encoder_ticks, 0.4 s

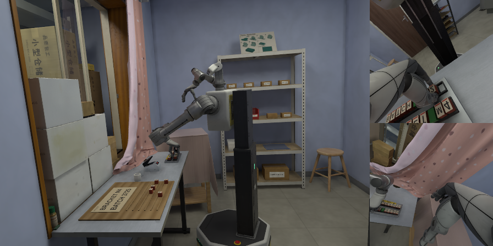R joints 87 90 -41 133 -84 93 -114, 407 -241 483, 0 0 -100, 100 0 0, 104, tips 9 -10 133, 25 112 135, 7 113 135, -11 113 131. L joints 53 26 -64 99 95 -91 -83, 458 8 41, 0 1 -100, 94 33 0, 8, tips 16 -34 134, 16 -67 135, 7 -48 68, -12 -47 60. Torso joints 732. Base. Camera -474 1725 598, 43 -89 -14, -90 -42 -7
3040,3073,1579,3560,1087,3104,756,104,9,-10,133,25,112,135,7,113,135,-11,113,131,2650,2343,1322,3170,3133,1014,1098,8,16,-34,134,16,-67,135,7,-48,68,-12,-47,60,732,0,0,2048

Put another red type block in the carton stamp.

3040,3074,1579,3560,1087,3104,755,104,9,-10,133,25,112,135,7,113,135,-11,113,131,2650,2343,1322,3169,3134,1014,1097,10,16,-32,134,16,-68,135,7,-48,67,-12,-47,60,732,0,0,2048
